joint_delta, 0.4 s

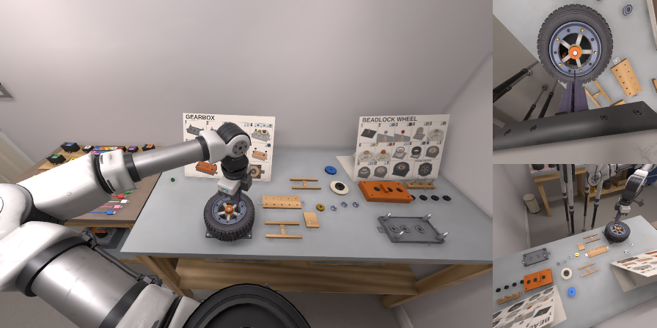R joints -73 106 81 131 72 86 -123, 589 31 175, 0 -1 -100, 90 -43 0, 2. Torso joints 688. Base. Head 0 42. Camera 253 0 627, 74 0 -67, 0 -100 0

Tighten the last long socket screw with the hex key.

R484470485521513526658498 B500500500
